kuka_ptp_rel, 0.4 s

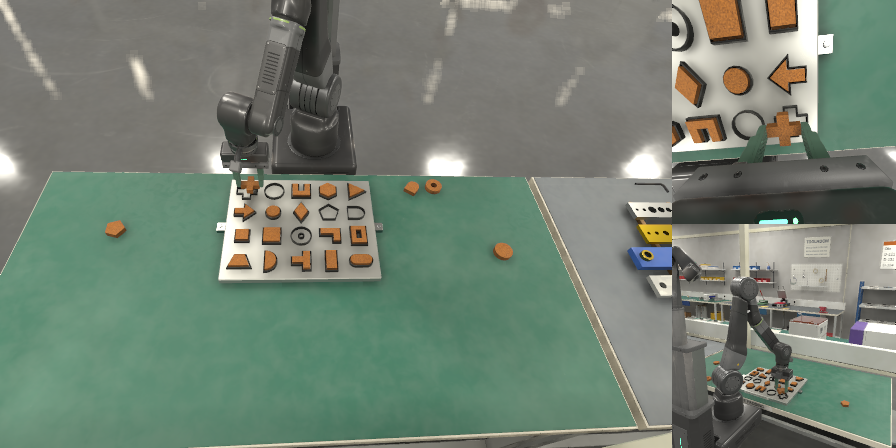R joints 25 20 122 0 38 -24, 289 -177 63, -1 1 -100, -2 -100 -1, 47. Torso joints 421. Base. Camera 1004 -47 853, -59 9 -80, 6 100 7

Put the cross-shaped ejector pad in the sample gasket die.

PTP_REL {A1 1.61, A2 0.78, A3 -0.31, A4 -0.03, A5 -0.47, A6 -1.58}
GRIP(37.3)
